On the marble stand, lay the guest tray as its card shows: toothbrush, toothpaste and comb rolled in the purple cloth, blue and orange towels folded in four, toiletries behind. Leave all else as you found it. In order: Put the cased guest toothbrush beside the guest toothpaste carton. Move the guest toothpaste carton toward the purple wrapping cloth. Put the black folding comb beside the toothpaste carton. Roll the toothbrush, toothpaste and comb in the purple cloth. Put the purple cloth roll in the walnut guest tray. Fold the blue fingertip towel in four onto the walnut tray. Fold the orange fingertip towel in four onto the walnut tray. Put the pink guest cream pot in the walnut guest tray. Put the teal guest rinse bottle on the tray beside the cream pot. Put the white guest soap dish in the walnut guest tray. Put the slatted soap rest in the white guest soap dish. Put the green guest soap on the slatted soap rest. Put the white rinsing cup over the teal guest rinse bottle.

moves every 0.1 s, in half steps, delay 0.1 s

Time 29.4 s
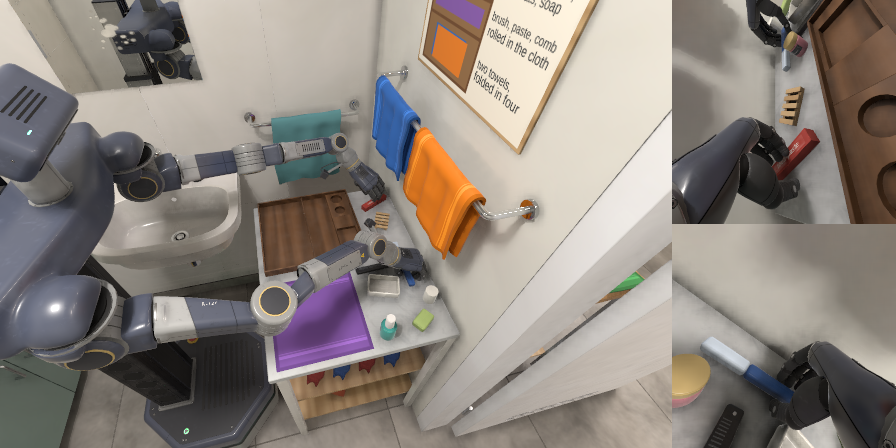C547 R554707390512599503597488522023t515528624i521567625m504564625r488565622l472568609e467648330 L531703473532592522438503578030t515476624i520431622m504432625r488432622l473429609e432647455

Rt500504500i500496500m500495500r500495500l500495500 Lt500497500m500505500r500505500l500505500
Rt500504500i500496500m500495500r500494500l500495500 Lt500497500m500505500r500505500l500505500
Rt500499500i500496501m500500499r500494500l500494500 Lt499497500m500505500r500505500l500505500
Ri500496500r500500499l500494500 Lt499496500m500505500r500505500l500505500
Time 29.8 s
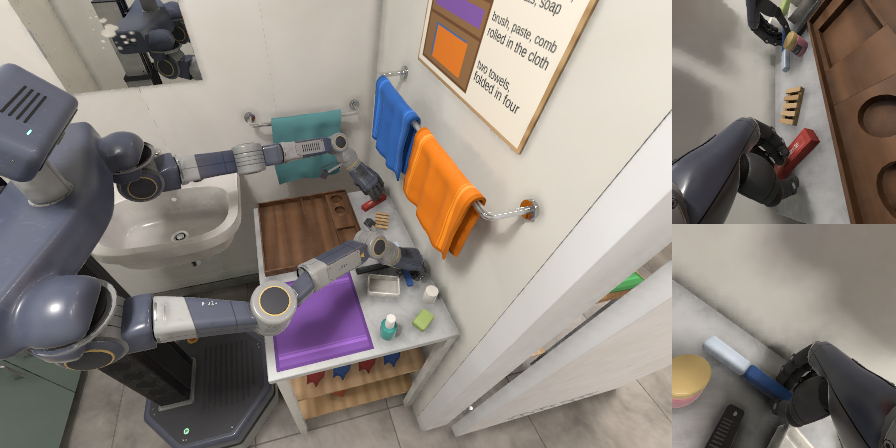C547 R554707391512599503597488522018t515529625i521562626m504560626r487559622l472561609e467648330 L531703473532592522438503578024t515473624i519431623m504439625r488439622l472435609e432647455

Ri500494500r500501499l500494500 Li502499502m500505500r500505500l500505500
Rt500505499i500498499m500499500r500498499l500498500 L486556521t500496500m500505500r500505500l500505500
Rt500510498i500497499m500498500r500499500 Lt500496500m500505500r500505500l500506500
Rt501514497i500495498m500497500 Lt500496500i501495503m500505500r500505500l500506500
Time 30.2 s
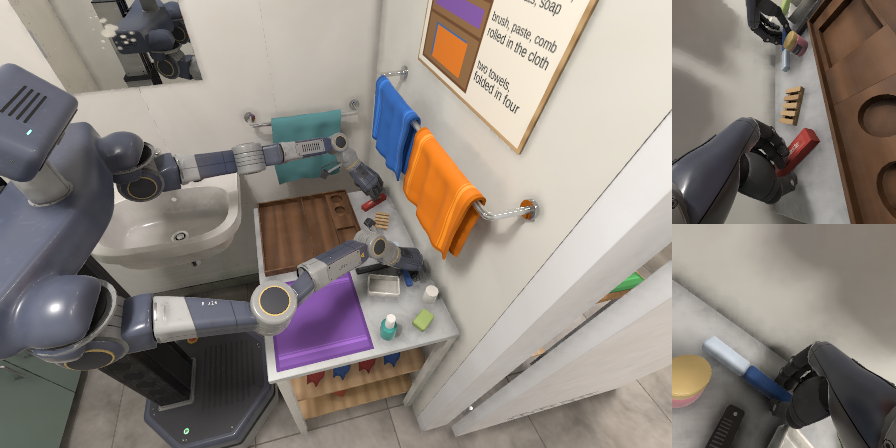C547 R554707391512599503597488522017t515528625i521561626m504561625r487559622l472557609e467648330 L531703473532592522438503578016t515469624i520431623m504445625r488445622l472442609e432647455

Rt501514496i500493498m500497499r500499500 Lt500496500i501494503m500505500r500504500l500505500
Ri499492498r500498499l500499500 Lt500496500r500503500
Rm500497499 Lt500496500
Rt500512497i499491497r501497499 Lt500496500i502494503
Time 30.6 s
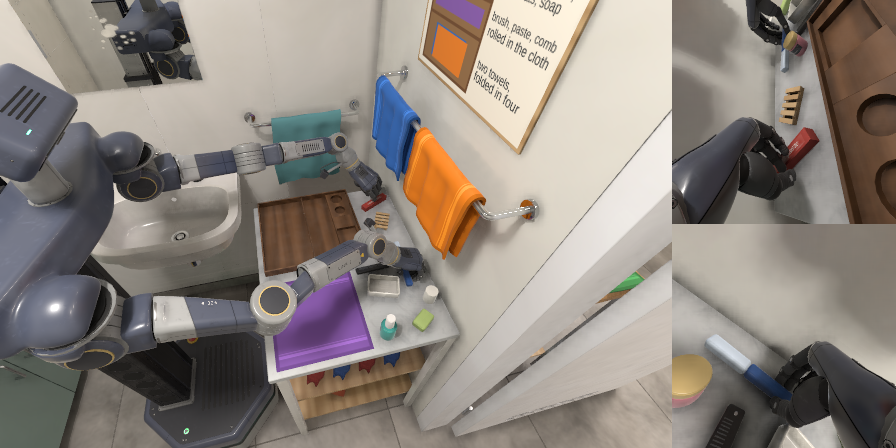C547 R553707391512599503597488522016t516530624i521561626m504560625r487559621l472556609e467648330 L531703473532592522438503578010t515464624i519430623m504450625r488449622l472447609e432647455

Rr501498499 Lt500496500
Lt500496500
Lt500496500
Ri500493498r500499500 Lt500499500r500495500l500497500
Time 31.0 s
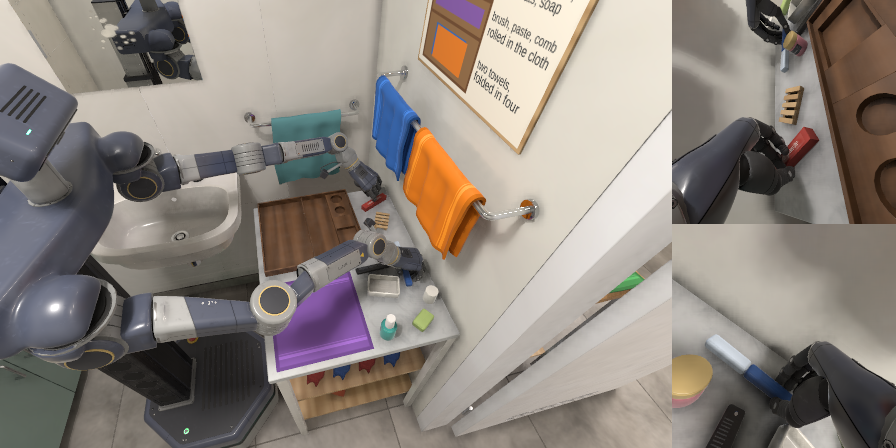C547 R553707391512599503597488522016t516529625i521560626m504560625r488558621l472556609e467648330 L531703473532592522438503578005t515459624i520429623m504450625r488449622l472447609e432647455

Lt500496498i501498502m500501499r500494500l500494500
Lt501492497i501501502m500502499
Lt501490497i501502502m500503499
Lt501492497m500503499
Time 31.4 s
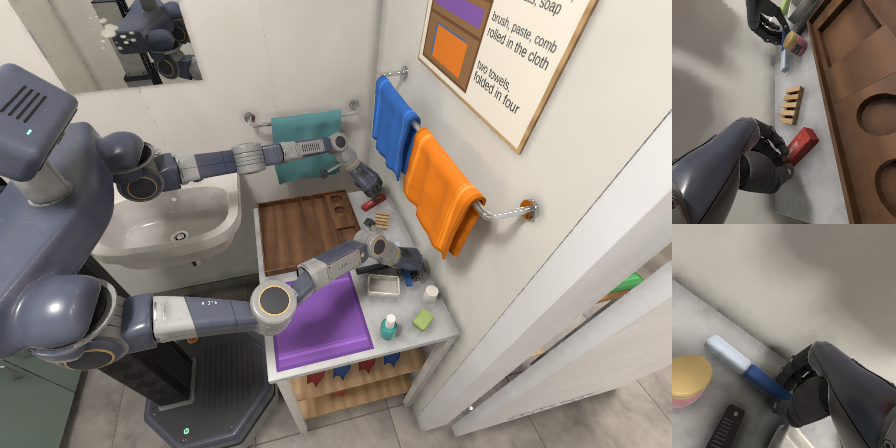C547 R553707391512599503597488522016t516530625i521561626m504560625r488559622l472556609e467648330 L531703473532592522438503578000t516454622i519431622m504450625r488443622l472441609e432647455

Lt500497499i501499502m500502499
Lt499505502i502496503m500500499
Lt499503501i501497503m500501500
Lt499500500i501498503m500501500
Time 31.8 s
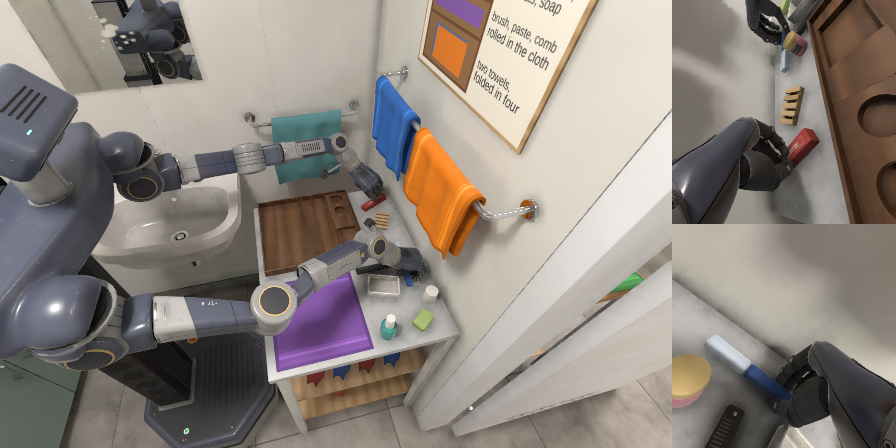C547 R554707391512599503597488522016t516530625i521561626m504560625r488559622l472556609e467648330 L531703473532592522438503578000t517453622i519431622m504451625r488443622l472441609e432647455

Lt499502500i501497503m500500501
Lt499498499i501499502m500501499
Lt499496498i501500502
hold
Lt499503501i502497503m500499500
Lt499505502i502496503
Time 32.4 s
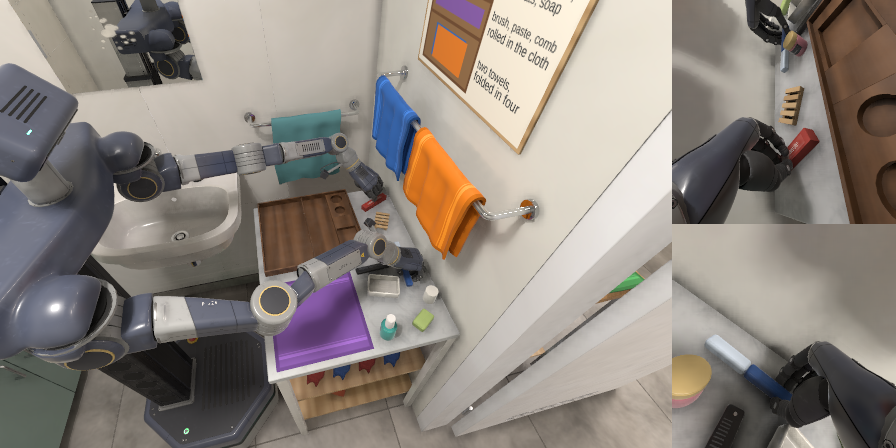C547 R554707391512599503597488522016t516530625i521561626m504560625r488559622l472556609e467648330 L531703473532592522438503578000t517451621i519431622m504451625r488443622l472441609e432647455

Lt499502501i502498503m500501500
Lt499503501i501497503m500501500
Lt499498499i501499502
Lt500496498i501501502m500501499
Lt499502501i502497503m500499500
hold
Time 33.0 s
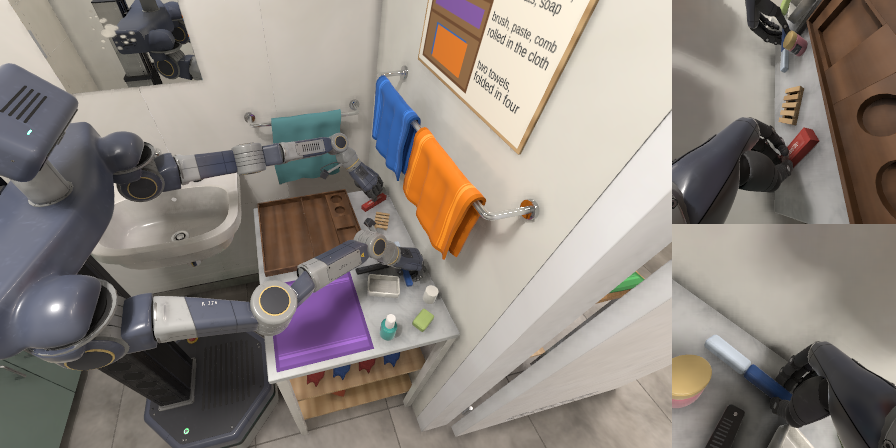C547 R554707391512599503597488522016t516530625i521561626m504560625r488559622l472556609e467648330 L531703473532592522438503578000t516453622i520430622m504451625r488443622l472441609e432647455

Lt499500500i501499503m500501500
Lt500496498i501501502m500502499
hold
Li501500503
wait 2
